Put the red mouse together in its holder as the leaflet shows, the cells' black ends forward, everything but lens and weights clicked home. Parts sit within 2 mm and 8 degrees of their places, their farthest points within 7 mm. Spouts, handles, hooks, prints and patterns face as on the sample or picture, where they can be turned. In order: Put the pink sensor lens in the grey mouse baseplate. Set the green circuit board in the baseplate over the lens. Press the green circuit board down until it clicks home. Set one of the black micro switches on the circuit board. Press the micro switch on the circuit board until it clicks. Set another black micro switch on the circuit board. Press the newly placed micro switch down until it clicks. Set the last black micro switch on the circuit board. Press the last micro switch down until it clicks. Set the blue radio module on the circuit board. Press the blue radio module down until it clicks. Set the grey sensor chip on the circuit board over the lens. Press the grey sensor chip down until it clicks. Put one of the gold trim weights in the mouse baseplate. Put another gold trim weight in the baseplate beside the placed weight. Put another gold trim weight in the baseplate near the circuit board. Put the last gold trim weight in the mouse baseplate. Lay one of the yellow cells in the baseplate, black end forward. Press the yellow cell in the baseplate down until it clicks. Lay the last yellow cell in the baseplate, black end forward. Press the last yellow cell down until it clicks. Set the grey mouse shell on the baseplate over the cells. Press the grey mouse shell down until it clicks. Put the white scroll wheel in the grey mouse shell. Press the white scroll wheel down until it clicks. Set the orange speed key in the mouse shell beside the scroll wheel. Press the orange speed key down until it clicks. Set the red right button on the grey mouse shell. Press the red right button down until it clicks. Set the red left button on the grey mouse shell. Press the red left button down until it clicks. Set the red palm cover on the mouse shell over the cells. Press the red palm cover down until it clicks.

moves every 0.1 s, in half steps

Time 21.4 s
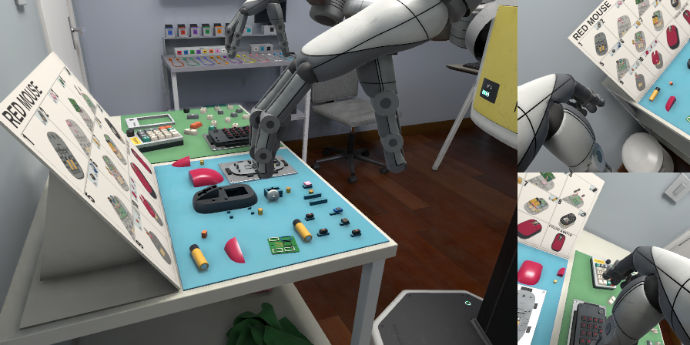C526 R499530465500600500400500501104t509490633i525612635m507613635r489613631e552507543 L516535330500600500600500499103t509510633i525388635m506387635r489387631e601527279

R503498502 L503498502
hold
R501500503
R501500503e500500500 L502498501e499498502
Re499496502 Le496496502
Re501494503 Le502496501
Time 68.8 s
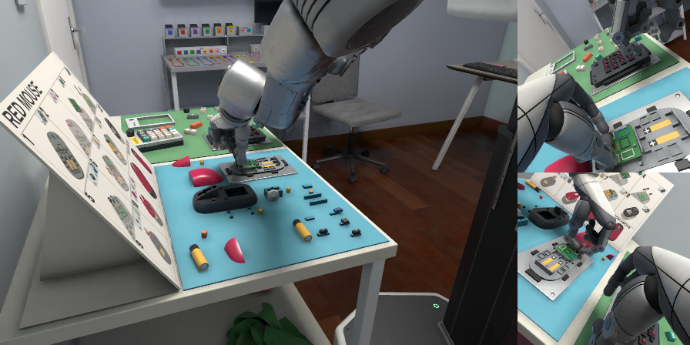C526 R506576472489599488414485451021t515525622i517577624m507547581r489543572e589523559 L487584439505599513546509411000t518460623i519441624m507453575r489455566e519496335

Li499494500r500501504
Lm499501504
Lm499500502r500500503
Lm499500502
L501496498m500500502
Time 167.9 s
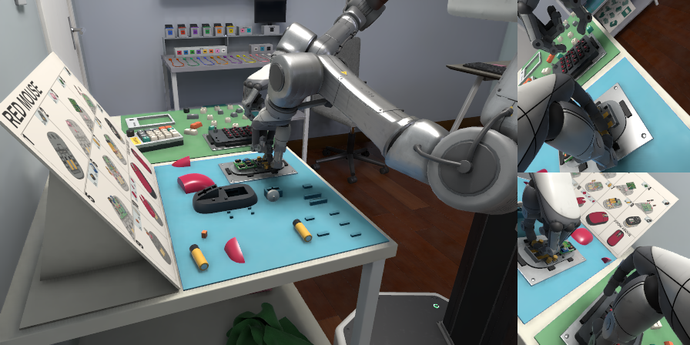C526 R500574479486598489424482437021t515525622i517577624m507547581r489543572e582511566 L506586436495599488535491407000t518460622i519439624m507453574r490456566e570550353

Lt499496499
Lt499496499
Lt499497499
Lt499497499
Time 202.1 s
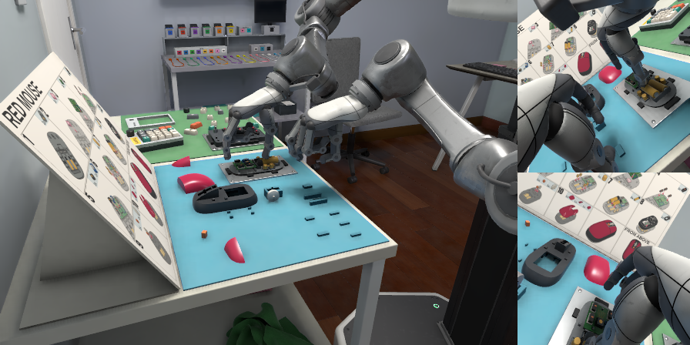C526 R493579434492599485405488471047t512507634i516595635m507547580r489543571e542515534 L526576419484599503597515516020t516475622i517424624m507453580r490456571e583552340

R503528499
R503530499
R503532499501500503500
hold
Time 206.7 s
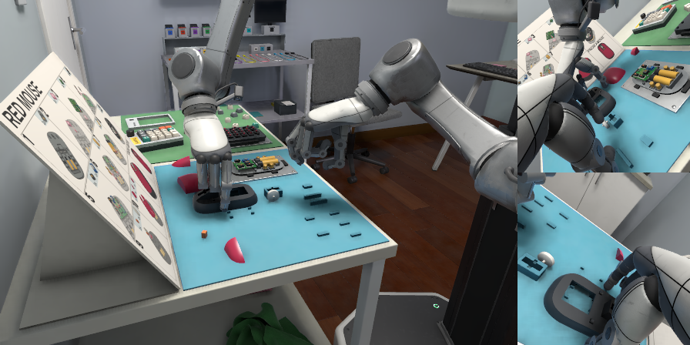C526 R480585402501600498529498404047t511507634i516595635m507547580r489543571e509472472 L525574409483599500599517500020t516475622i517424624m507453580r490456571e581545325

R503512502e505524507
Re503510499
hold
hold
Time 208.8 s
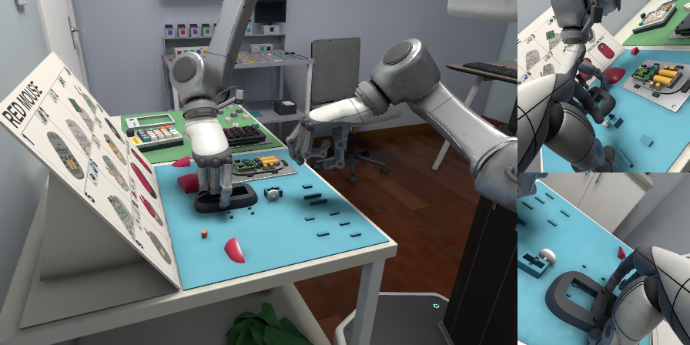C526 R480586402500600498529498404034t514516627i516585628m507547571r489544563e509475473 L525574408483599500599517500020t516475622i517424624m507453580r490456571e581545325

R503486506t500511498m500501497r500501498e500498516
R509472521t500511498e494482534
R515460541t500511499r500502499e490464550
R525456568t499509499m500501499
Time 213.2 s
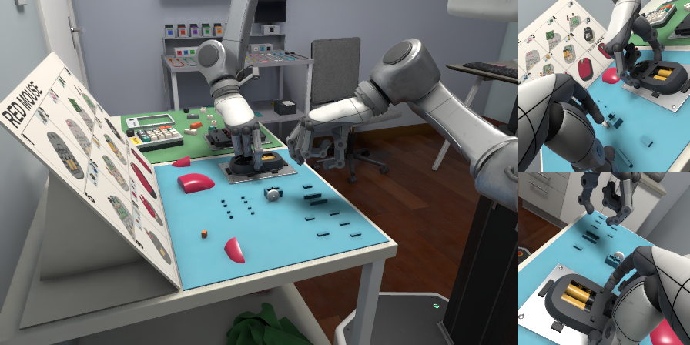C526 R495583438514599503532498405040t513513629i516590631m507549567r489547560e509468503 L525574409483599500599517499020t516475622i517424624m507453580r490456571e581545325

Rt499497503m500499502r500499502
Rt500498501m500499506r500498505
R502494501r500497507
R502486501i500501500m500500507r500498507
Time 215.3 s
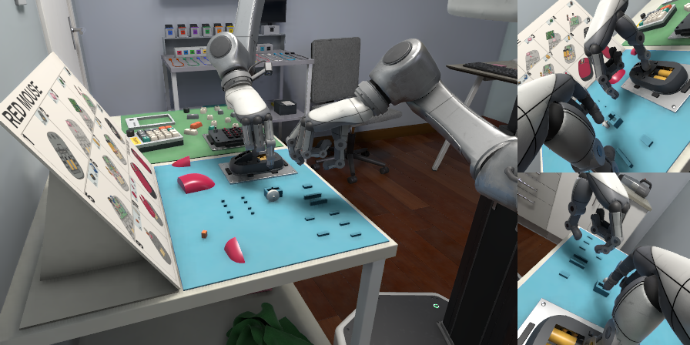C526 R501577428515599492529488405048t511507634i516594635m507547580r489544571e510469509 L525574409483599500599517500020t516475622i517424624m507453580r490456571e581545325

R502498501
R502502501
R502506501499500497500
R502510501
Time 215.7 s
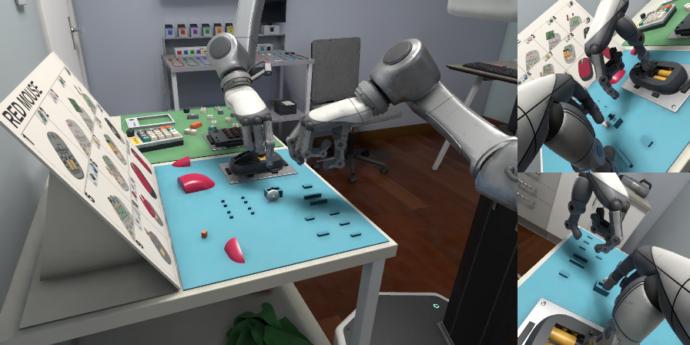C526 R501577428515599492529488405048t511507634i516594635m507547580r489544571e510469509 L525574409483599500599517499020t516475622i517424624m507453580r490456571e581545325

R503512499500500500500
R502516501
R502524501
R502528501
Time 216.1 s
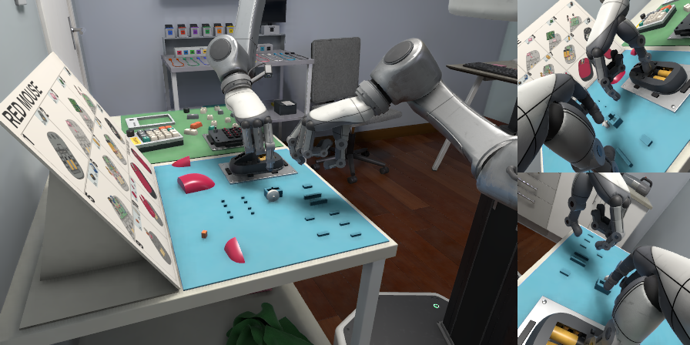C526 R501578428515599493529489405048t511507634i516594635m507547580r489544571e510470508 L525573409483598500598517499020t516475622i517424624m507453580r490456571e581545325

R502532501
hold
Rt500501501
hold
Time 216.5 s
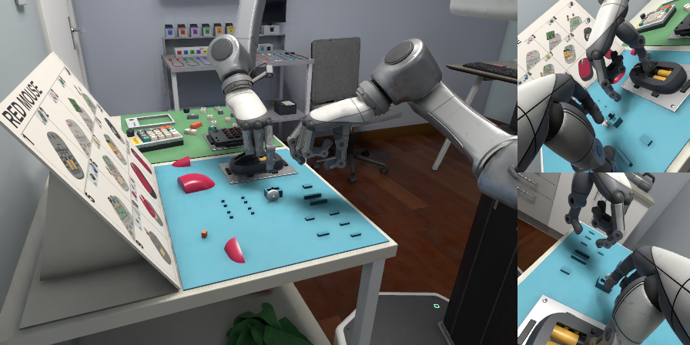C526 R501579428513599495528492404048t511507633i516594635m507547580r489544571e510469506 L525573409483598500598517500020t516475622i517424624m507453580r490456571e581545325

Rt500501501
Rt501503499i500498498 L497500501500502500500t501498500i500502500
R503518502t501506495i500495495 L496498500500506500500t501494500i500505500
R503504502t502509492i500492492 L492498498501514498500i500505500
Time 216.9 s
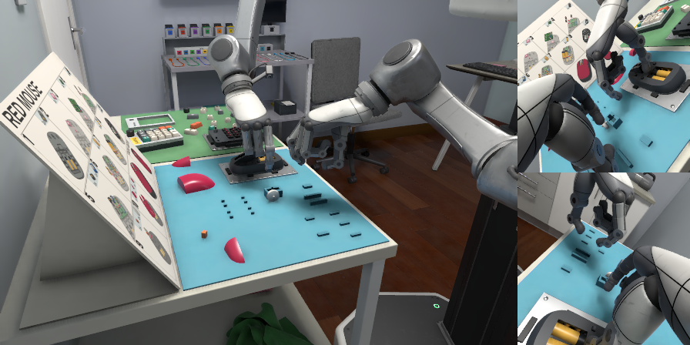C526 R501579428513599495528492404042t512510631i516590632m507547580r489544571e510469506 L525574409483599500598517496015t516471622i517427624m507453580r490456571e581544324

R504476500t503511490i500491490 L485494494502526497500t501495500i501506500
R505444503492504498500t502511493i500490493 L481490493502536497500t501495500i501506500
R507430516496514500500t501507498i500499500 L479490492502546497500t500496499i500504499e454434432
R510436531497526501500t500507501i501493499m500500499r500500499 L476492493502552497500t501486495i502513494m500500498r500500498e445420427
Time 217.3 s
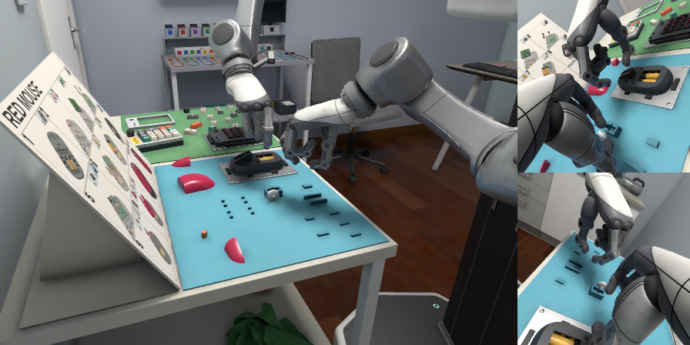C526 R501569430514599491522488403026t515522623i516582625m507547580r489544571e511464513 L520573407487599505594514469006t517466622i518433623m507453580r490456571e574536314

R510452547497538501500t499494503i501498499m500500501r500499500 L473494491502554497500t500497499i500503499m500500501r500501500e443412430
R510466559497550501500t499496499i500499498r500500501 L468498491501554494500t501491497i502509496m500500498r500500498
R510480566496556502500t500498498i500499500r500500501 L468500491500554493500t499506502i499495503m500500502r500500501
R511484569498558503500t501503498i500498500 L470500492501554494500t499505502
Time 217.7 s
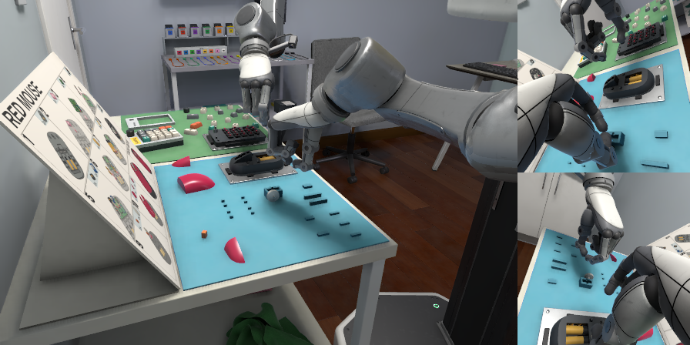C526 R503563442508599485486487402027t515520623i517578624m507547581r489543572e521462536 L514573406493599509575511435000t518460620i519438622m507454579r490456570e562518301

R512492567498556503500t501504499 L470506492500554496500
R514498564500556504500t501505500 L468512491499554495500
R512504563500556504500t501511497i502489496m500500498r500500498 L470518492499550495500
R511510564500556504500t500501500i500499500m499500500r500500499 L473520494500542496500
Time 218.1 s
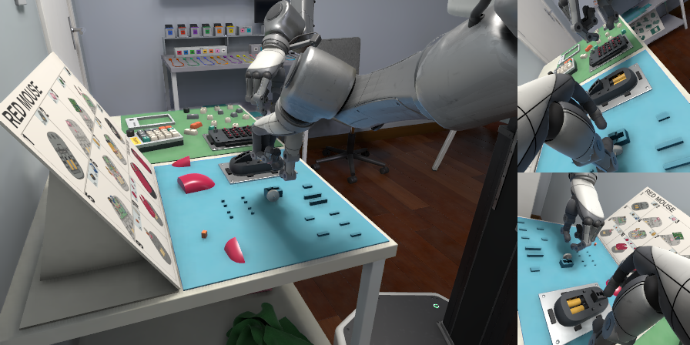C526 R505562456499599484447486416015t516528621i518571622m507547580r489543571e540473557 L508576404500600509547508412004t517465622i519434624m507453581r490456571e548500299

R511524562500556504500t500502500i500499500 L482518494499530497500
R511538557500554504500t499497501i499506502m500500501r500500501e578574536 L489512496499520497500
R511548553501548503500e565570519
R510552543501540503500e555566509 L499500497
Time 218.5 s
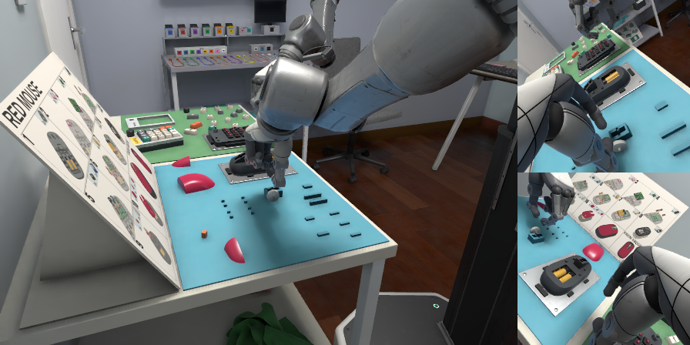C526 R506569467492599486423485438019t516526622i517576623m507547580r489543571e557487566 L505578404503600509535507407004t517465622i519434624m507453581r490456571e539491302

R508544530501530503500e538554501
R506530517501520503500
R503514506
hold
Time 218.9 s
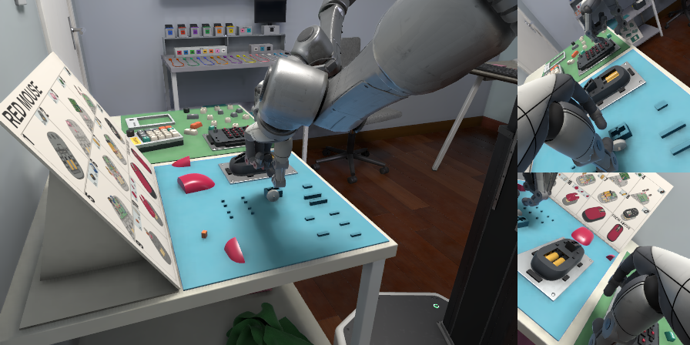C526 R507575472489599487414484451020t516526622i517576623m507547580r489543571e564495566 L505578404503600509536507407004t517465622i519434624m507453581r490456571e539491302

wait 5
R501500498
hold
hold
hold
hold
Le514518496
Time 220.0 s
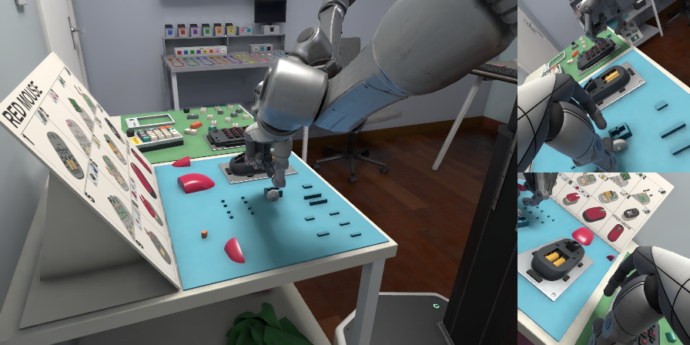C526 R507576472489599487414484451020t516526622i517576623m507547580r489543571e563495566 L505578404503600509536507407004t517465622i519434624m507453581r490456571e539491302

Le529540494
Le536550493
Le539554497
L503498499e541558501
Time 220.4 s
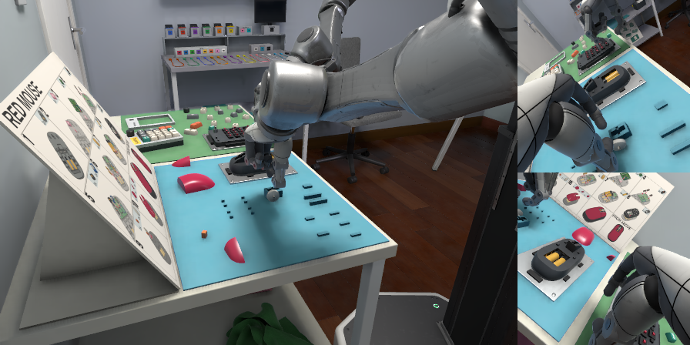C526 R507576472489599487414484451020t516526622i517576623m507547580r489543571e563495566 L505578403503600509536507407004t517465622i519434624m507453581r490456571e547500300

Le542558503
L501500498499500502500e528538504
Le509516505
hold
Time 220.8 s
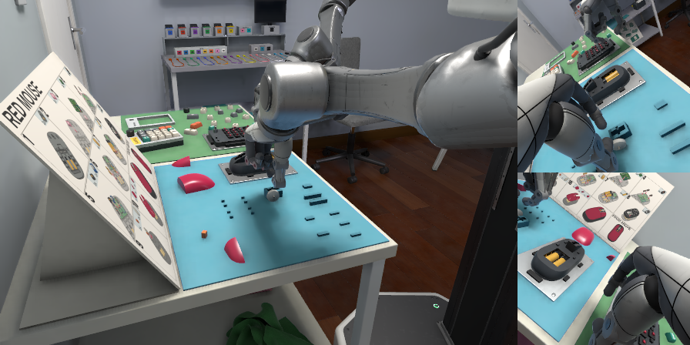C526 R507576472489599487414484451020t516526622i517576623m507547580r489543571e563495566 L505578403503600508535507407004t517465622i519434624m507453581r490456571e553508301

hold
hold
L503506499500502500500
L503516499
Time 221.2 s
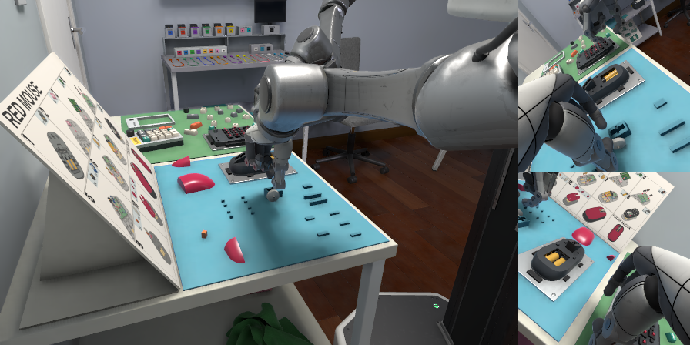C526 R507576472489599487414484451020t516526622i517576623m507547580r489543571e563495566 L505580403503600508535507406004t517465622i519434624m507453581r490456571e553509301

L503528499500502500500
L503532499502504501500
L502524501
L502512501
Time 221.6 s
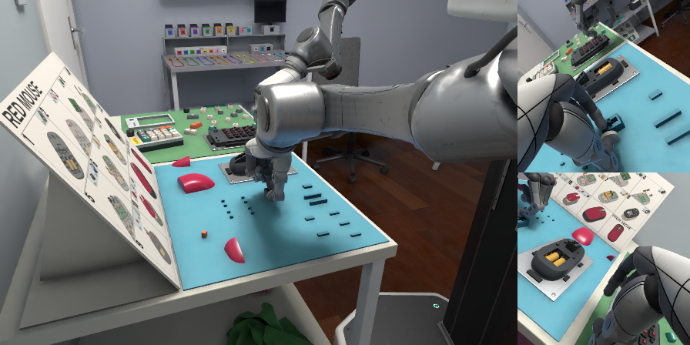C526 R507576472489599487414484451020t516526622i517576623m507547580r489543571e563495566 L505585403503600509533508406004t517465622i519434624m507453581r490456571e553511302

L503504499
hold
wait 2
Lt500497500i500503500
L502500501t501496500i501505500
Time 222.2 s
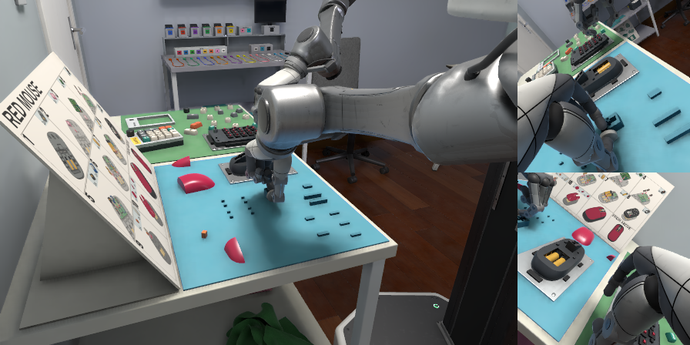C526 R507576472489599487414484451020t516526622i517576623m507547580r489543571e563495566 L506586403503600509533508406002t517463622i519435624m507453581r490456571e553511302

Lt501495500
Lt501495500i501505500
Lt501496500i500505500
Lt500499500i500501500
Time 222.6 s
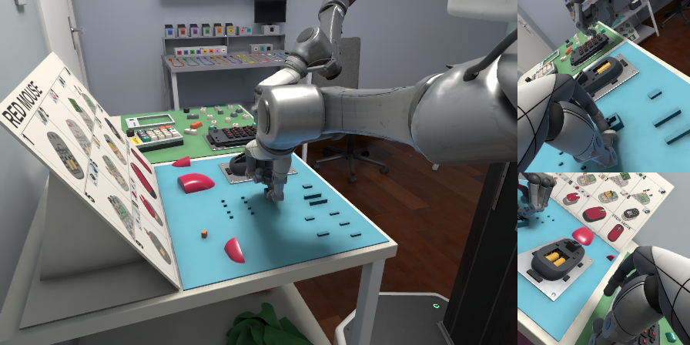C526 R507576472489599487414484451020t516526622i517576623m507547580r489543571e563495566 L506586404503600509533508406000t518459623i519440625m507453581r490456571e553511303

Lt500497499i500503498m500500498r500500499
Lm500500496r500500497
Lt500495499i500505498
Lm500500496r500500497
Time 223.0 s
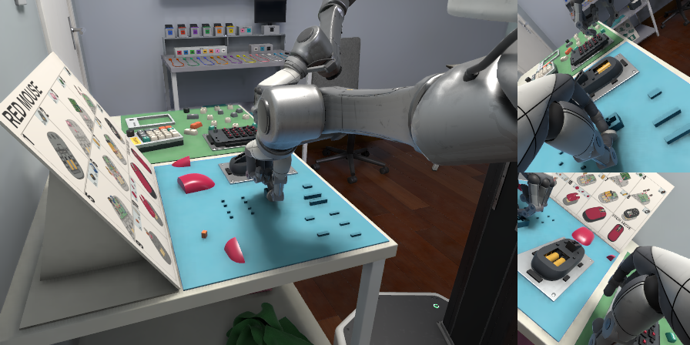C526 R507576472489599487414484451020t516526622i517576623m507547580r489543571e563495566 L506586403503600509533508406000t518459623i519440624m507453577r490456568e553511303

Lt500495498m500500497r500500497
Lt500496498i501504498m500500497r500500497
Lt500496498m500500497r500499497
hold
